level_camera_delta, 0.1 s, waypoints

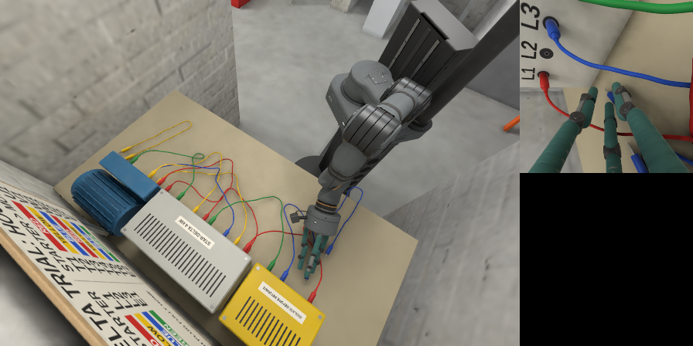R 170 794 58, -23 57 -79, -75 41 52, 30. Base. Camera 831, 2 90 45, 100 -3 0

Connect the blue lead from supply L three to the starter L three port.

R512511493500496500500
